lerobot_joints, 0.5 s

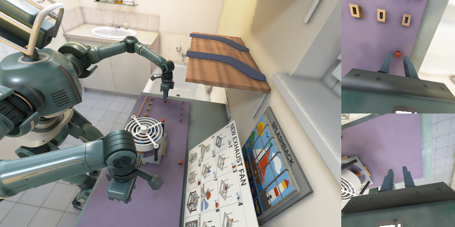R joints 116 53 -109 82 -75 94 29, 509 -344 183, 0 0 -100, -2 -100 0, 25. L joints 98 53 -105 88 -85 82 -150, 508 315 55, 0 0 -100, 7 100 0, 32. Torso joints 327. Base. Camera 622 -532 675, -6 75 -66, 99 15 7
{"right_j1.pos": 115.6, "right_j2.pos": 52.8, "right_j3.pos": -108.7, "right_j4.pos": 82.2, "right_j5.pos": -75.2, "right_j6.pos": 94.3, "right_j7.pos": 28.6, "right_grip.pos": 23, "left_j1.pos": 98.1, "left_j2.pos": 52.9, "left_j3.pos": -105.1, "left_j4.pos": 88.0, "left_j5.pos": -84.6, "left_j6.pos": 81.6, "left_j7.pos": -150.2, "left_grip.pos": 29, "t1.pos": 327.0, "forward.pos": 0.0, "left.pos": 0.0, "turn_left.pos": 0.0}

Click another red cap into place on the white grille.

{"right_j1.pos": 115.6, "right_j2.pos": 52.8, "right_j3.pos": -109.0, "right_j4.pos": 82.3, "right_j5.pos": -75.2, "right_j6.pos": 93.9, "right_j7.pos": 28.7, "right_grip.pos": 23, "left_j1.pos": 97.0, "left_j2.pos": 52.0, "left_j3.pos": -108.0, "left_j4.pos": 87.3, "left_j5.pos": -84.8, "left_j6.pos": 77.8, "left_j7.pos": -149.6, "left_grip.pos": 0, "t1.pos": 328.8, "forward.pos": 0.0, "left.pos": 0.0, "turn_left.pos": 0.0}
